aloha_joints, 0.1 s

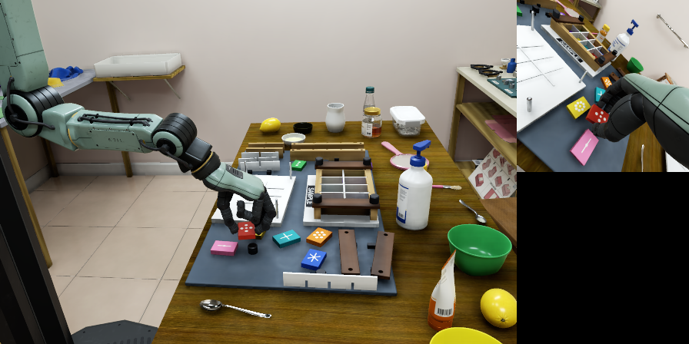R joints 30 -9 99 15 -56 -27, 477 -159 66, -1 -1 -100, 99 -13 0, 34, tips 20 30 149, 31 83 150, 9 82 150, -14 50 69. Torso joints 778. Base. Camera 386 -961 577, 14 89 -43, 98 -19 -7
[0.523, -0.152, 1.722, 0.264, -0.977, -0.474, 0.29, 0.020, 0.030, 0.149, 0.031, 0.083, 0.150, 0.009, 0.082, 0.150, -0.014, 0.050, 0.069, 0.778, 0.000, 0.000, 0.000]

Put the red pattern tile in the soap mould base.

[0.525, -0.132, 1.704, 0.438, -1.077, -0.771, 0.16, 0.020, 0.037, 0.147, 0.030, 0.079, 0.149, 0.008, 0.078, 0.149, -0.014, 0.051, 0.067, 0.778, 0.000, 0.000, 0.000]
